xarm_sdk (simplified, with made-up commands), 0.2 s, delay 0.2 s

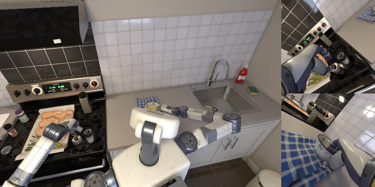R 501 -356 964, 46 27 -85, 72 45 53, 42, tips 15 18 125, 21 76 125, 4 74 125, -12 74 122, -27 76 109. L 461 275 1153, 17 -6 -98, -93 33 -18, 24, tips 15 -28 124, 24 -66 125, 6 -67 125, -10 -40 67, -22 -39 60. Base. Camera -218 159 1878, 71 -34 -62, -45 -89 -2
right.set_servo_cartesian([501.1, -356.1, 963.9, 147.8, 0.9, 121.4])
right.set_gripper_position(372)
right.move_thumb(15.0, 17.9, 124.6)
right.move_index(21.3, 76.0, 125.4)
right.move_middle(4.3, 73.8, 125.2)
right.move_ring(-12.0, 74.4, 122.0)
right.move_little(-27.3, 76.5, 109.2)
left.set_servo_cartesian([460.6, 274.9, 1152.8, -169.9, 0.2, -109.7])
left.set_gripper_position(209)
left.move_thumb(15.1, -27.7, 124.4)
left.move_index(23.8, -65.9, 125.1)
left.move_middle(6.2, -66.8, 124.9)
left.move_ring(-10.0, -40.2, 66.6)
left.move_little(-21.7, -39.2, 60.0)
base.move(0.0, 0.0, 0.0)

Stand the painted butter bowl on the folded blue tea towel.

right.set_servo_cartesian([497.4, -359.6, 997.5, 147.8, 0.8, 121.4])
right.set_gripper_position(353)
right.move_thumb(15.0, 19.6, 124.4)
right.move_index(21.3, 74.5, 125.6)
right.move_middle(4.4, 74.3, 125.1)
right.move_ring(-12.0, 74.5, 121.9)
right.move_little(-27.7, 76.5, 109.7)
left.set_servo_cartesian([460.6, 274.8, 1152.9, -169.9, 0.2, -109.7])
left.move_thumb(14.9, -27.2, 124.2)
left.move_index(23.8, -65.9, 125.0)
left.move_middle(6.2, -66.9, 124.8)
left.move_ring(-10.0, -40.2, 66.7)
left.move_little(-21.4, -39.3, 60.1)
base.move(-0.1, -0.2, 0.0)
